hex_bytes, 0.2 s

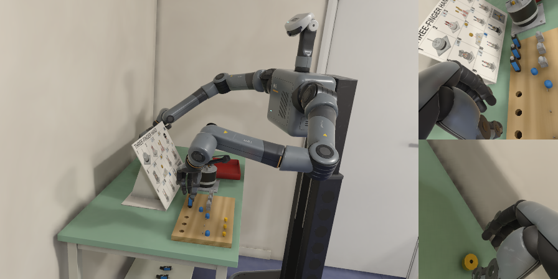R -293 608 1735, 0 100 1, -94 1 -35, 41, tips 16 18 123, 26 76 125, 6 76 124, -13 40 67. L -25 507 1048, 0 100 0, 43 0 -90, 24, tips 17 -27 124, 25 -67 125, 6 -67 125, -13 -40 67. Base. Camera 679, 2 29 96, 100 -8 0

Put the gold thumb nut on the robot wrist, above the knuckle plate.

802806888800800800914800800800800800800800800800800800800800800800800800800BEF800800800800800800800800800800800800800800800
